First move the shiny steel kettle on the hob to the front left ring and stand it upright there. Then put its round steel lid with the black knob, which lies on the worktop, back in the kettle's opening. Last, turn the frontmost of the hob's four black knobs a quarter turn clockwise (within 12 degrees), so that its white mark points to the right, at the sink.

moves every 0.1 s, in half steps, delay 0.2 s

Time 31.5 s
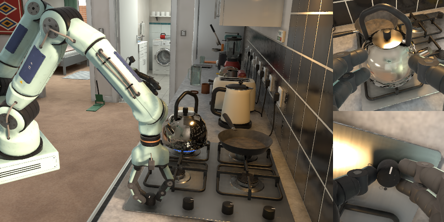C518 R491639466500600500400500497027t500473677i515523677m485522677e422512491 L485584580582547467462500407055t500540677i515462678m485462678e353504627

R494456503t500497499i500506500m500507500
R488434504497500496500t500491499i500510500m500513500
R485422504497500492500t500487500i500512500m500514500
R475420508494500485500t500487501i500513501m500513501
R465426510491500479500t500488501i500513501m500512501
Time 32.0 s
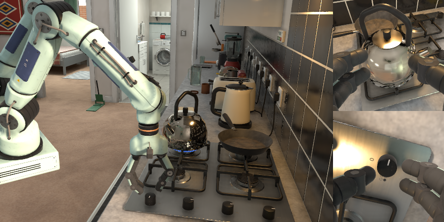C518 R489629466502600499400502497040t500468676i515530677m485530678e417508492 L485584580582547467462500407055t500540677i515462678m485462678e353504627

R463436510490500477500t500491501i500510501m500510501
R467444509491500479500m500506500
R473454508491500483500i500503500
R477464506494500487500
R485480504 L498500502
